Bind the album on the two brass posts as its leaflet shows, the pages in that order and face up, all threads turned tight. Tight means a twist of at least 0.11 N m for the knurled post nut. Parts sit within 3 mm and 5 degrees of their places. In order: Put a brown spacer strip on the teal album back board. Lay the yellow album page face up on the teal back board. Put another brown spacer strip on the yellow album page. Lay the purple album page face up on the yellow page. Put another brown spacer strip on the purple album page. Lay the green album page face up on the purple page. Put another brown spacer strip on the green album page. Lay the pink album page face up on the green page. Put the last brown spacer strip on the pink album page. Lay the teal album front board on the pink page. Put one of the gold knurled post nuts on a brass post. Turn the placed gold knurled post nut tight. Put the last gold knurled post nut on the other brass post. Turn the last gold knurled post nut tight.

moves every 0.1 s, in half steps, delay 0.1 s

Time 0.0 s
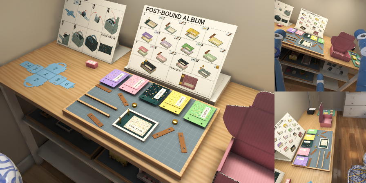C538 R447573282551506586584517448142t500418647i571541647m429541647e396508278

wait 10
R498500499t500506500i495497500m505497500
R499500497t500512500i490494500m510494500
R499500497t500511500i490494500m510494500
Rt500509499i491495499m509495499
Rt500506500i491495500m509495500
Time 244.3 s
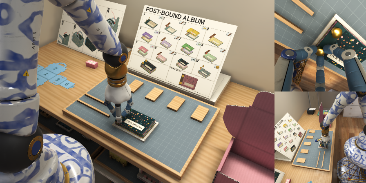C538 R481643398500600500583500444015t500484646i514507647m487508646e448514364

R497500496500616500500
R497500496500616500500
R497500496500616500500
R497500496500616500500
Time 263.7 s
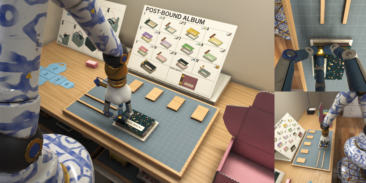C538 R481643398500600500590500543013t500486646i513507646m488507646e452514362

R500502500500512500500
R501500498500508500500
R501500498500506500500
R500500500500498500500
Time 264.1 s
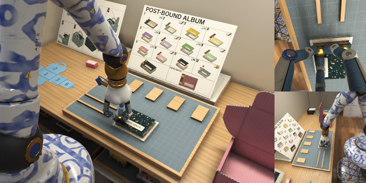C538 R481643398500600500593500536013t500486646i514507646m488507646e451514362

Ri469487478m526479476
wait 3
Rt500515492i480492489m518487488
Rt500503499i496498499m503497499
R500498500t500499500i501500500m499500500
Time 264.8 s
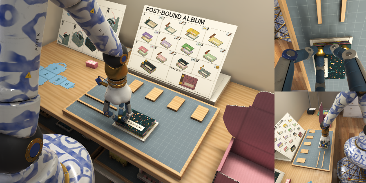C538 R481643398500600500593500537013t500485646i514507646m488507646e451514362

R500496500500496500500t500499500i501501500m499500500
R500494500500470500500t500499499i501501499m499500499
R500494500500440500500t500498499i501501499m498500499
R498496499500420500500t500494500i504503500m494503500
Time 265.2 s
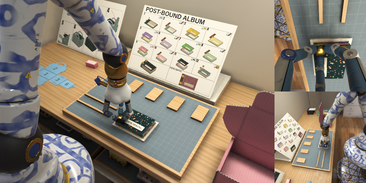C538 R481643398500600500589500546018t500483646i516509647m486509646e452513361

R498500499500410500500
R500500500500406500500
R500500500500408500500
R500500500500408500500
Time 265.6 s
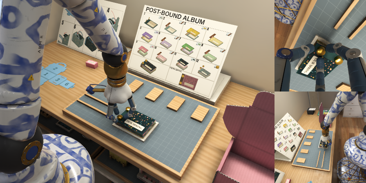C538 R481642397500600500544500590029t500477646i520511646m481511646e455513359

R500500500500406500500
R500500500500406500500
R500502500500412500500
R500502500500446500500t500499500
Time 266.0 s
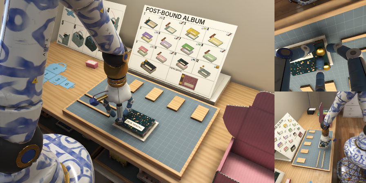C538 R481642398500600500476500597030t500477646i520512647m480511646e459513356

R500500500
R498500499500498500500
hold
hold
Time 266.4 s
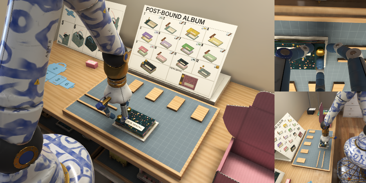C538 R481643397500600500453500588030t500476646i520512647m480511646e461513355

R502500501
R501502503
R499506502498500499500
R500506500
R500500500500500500500
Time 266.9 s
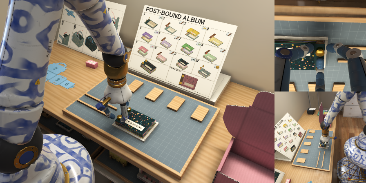C538 R481643398500600500453500588030t500476646i520512647m480511646e461513356

hold
Rt500500501
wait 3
Rt500502500i499499500
R500500500t500505500i496498500m504498500
Rt500506500
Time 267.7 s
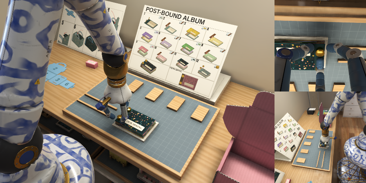C538 R481643398500600500454500589030t500477647i520511647m480512646e461513356

Rt500506500i496497500m504498500
Rt500505500i496497500m504498500
Rt500505500i496497500m504498500
Rt500500499i495498500m502499500
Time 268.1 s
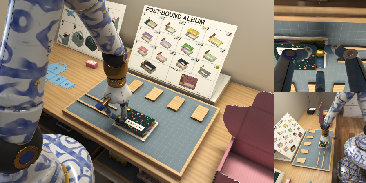C538 R481643398500600500453500589019t500483647i515508647m484509647e461513356

Rt500503498i496498498m503498498
Rt500514493i484491490m516490491
Rt500523487i474486481m526485481
Rt500527484i470483476m531482476
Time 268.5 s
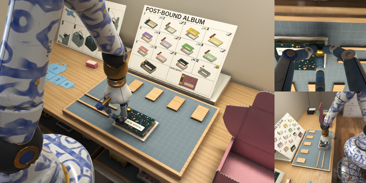C538 R481643398500600500453500589014t500485646i513507646m486508646e461513356

hold
R500500500t500525485
hold
hold
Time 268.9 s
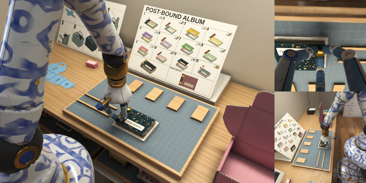C538 R481643398500600500453500589013t500486646i513506646m487509646e461513356

R500502500
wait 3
R500500500
hold
R500502500500508500500i470485476m529481477
R500502500500520500500
R499500502500526500500
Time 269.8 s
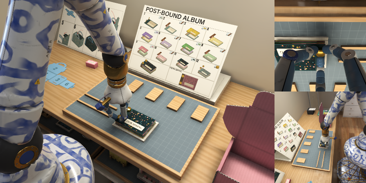C538 R481643398500600500457500590013t500487646i513506646m487509646e461513356

R499500502500528500500
R500502500500528500500
R500502500500528500500t500524485i469488477m528478476
R500500500502526501500
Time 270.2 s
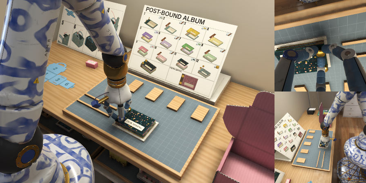C538 R481643398500600500476501597013t500487646i514504645m488510646e460513357

R500500500502522501500i467490477
R500502500500518500500
R499502502500516500500m526476477
R499500502500514500500
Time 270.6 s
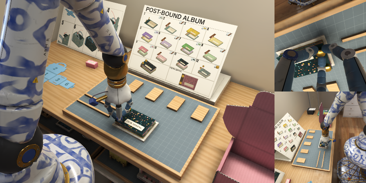C538 R481643398500600500491500600013t500487646i514504645m489511645e459513358

R500500500500510500500i466491476m525475477
R500502500500508500500
R500500500500508500500i466492476m524474476
R500500500500508500500
